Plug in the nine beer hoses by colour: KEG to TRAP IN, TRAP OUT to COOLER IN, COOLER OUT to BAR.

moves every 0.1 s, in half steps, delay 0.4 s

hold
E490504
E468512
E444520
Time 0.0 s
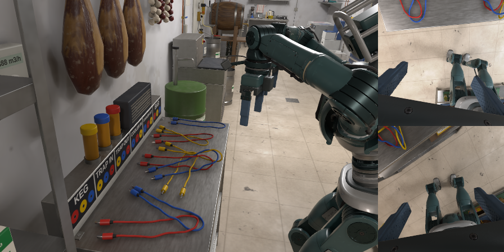C525 R583585524499600500549500587110e628543583 L549580441501600500550500587110e583542376

E432524
E443520
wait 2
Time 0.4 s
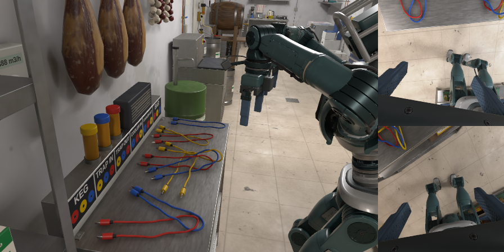C525 R583585524499600500549500587110e628543583 L549580441501600500550500587110e583542376

hold
hold
hold
hold
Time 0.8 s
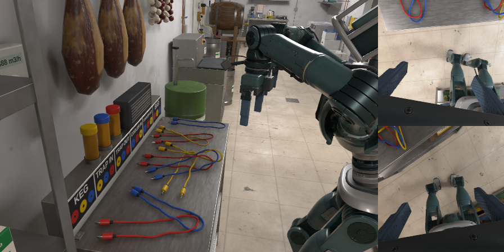C525 R583585524499600500549500587110e628543583 L549580441501600500550500587110e583542376

hold
B504501504
B514503516
B529506533
B542509548
B551512559
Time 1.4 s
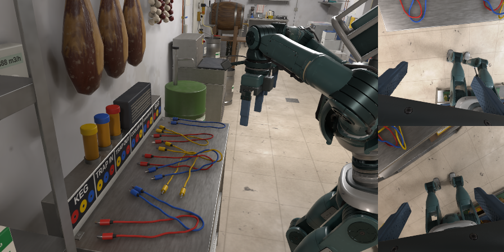C525 R583585524499600500549500587110e628543583 L549580441501600500550500587110e583542376

B555514563
B554513562
B548511556
B539509545
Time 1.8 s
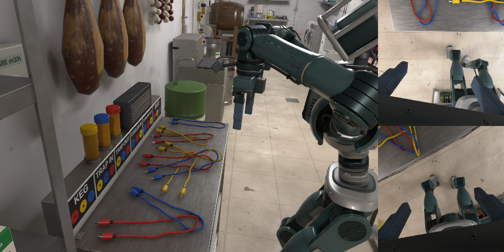C525 R561585519499600500537500593110e598543582 L538580431500600500537500593110e580542371

B525506529
B510502512
hold
hold
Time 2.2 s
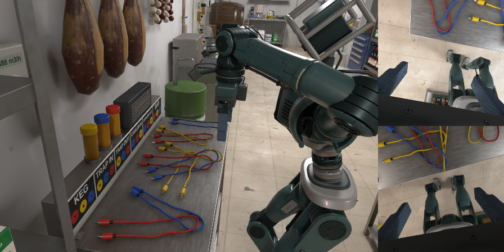C525 R536585508500600500522500597110e567543578 L527581418501600500523500597110e579542366

hold
hold
hold
hold
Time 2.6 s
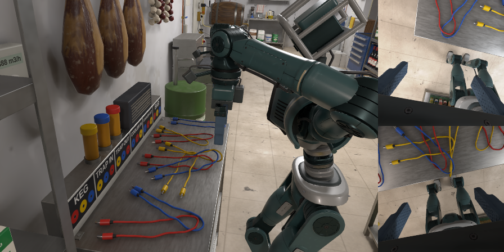C525 R531585505499600500519500598110e555543575 L526580415500600500519500598110e578542364

hold
L500502502502500500500
L500502508506496499500
L499504518514494499500
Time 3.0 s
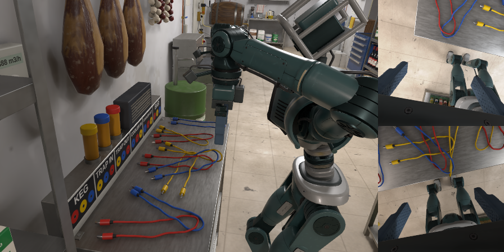C525 R531585505499600500519500598110e555543575 L526580415501600500519500598110e578542364

L499504529520490498500e503510493
L501504536528486497500e505512493
L501502547536482495500e506520489
L500498555542480494500e504526487
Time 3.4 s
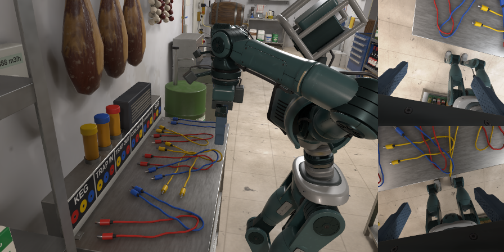C525 R531585505499600500519500598110e555543575 L525581416501600503517497598110e578542364

L500490563547476491500e503530485
L497480570554470486500e501534486
L494468574561466480500e501540484
L491454573567464475500e499542486
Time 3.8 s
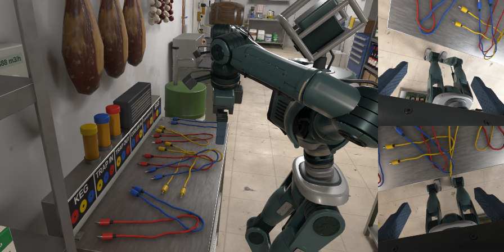C525 R531585505499600500519500598110e555543575 L525581427502595530504470595110e579547361

L487440570569462467500e499546484
L479426561574460460500e497550486
L468412549578458451500e495556487
L459404532581460442500e494556489
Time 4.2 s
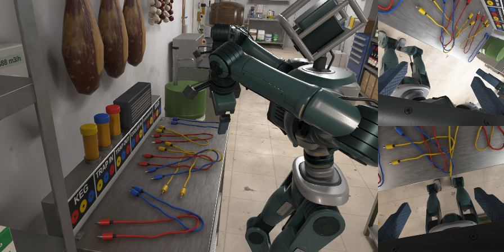C525 R531585505499600500519500598110e555543575 L524575443501572569475433570110e579554358

L448404514583462432500e492558491
L434410496585466423500e487564494
L423422478586470417500e481564497
L412442464585474409500e484562499
